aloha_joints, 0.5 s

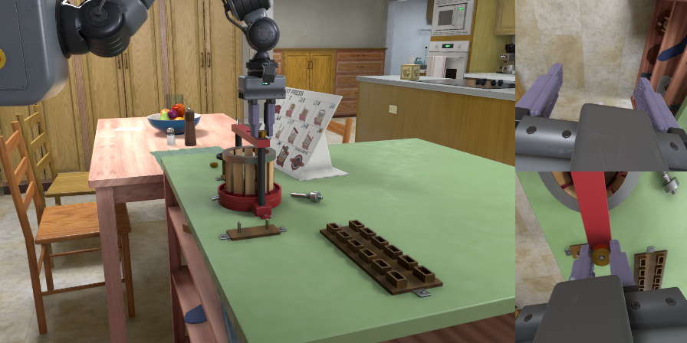R joints 152 37 65 128 45 23 74, -62 -585 200, 1 1 -100, 18 -98 0, 24. L joints 156 7 -138 120 -29 42 -162, 387 63 298, 0 0 -100, 0 -100 0, 94. Torso joints 563. Base. Camera -1043 -419 380, 95 -15 -27, -16 -99 0
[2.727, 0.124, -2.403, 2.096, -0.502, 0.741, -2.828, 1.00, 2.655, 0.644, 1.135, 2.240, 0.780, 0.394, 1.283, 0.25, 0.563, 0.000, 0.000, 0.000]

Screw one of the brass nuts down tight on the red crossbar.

[2.726, 0.124, -2.402, 2.097, -0.502, 0.740, -2.827, 1.00, 2.659, 0.642, 1.138, 2.239, 0.767, 0.391, 2.391, 0.00, 0.563, 0.000, 0.000, 0.000]
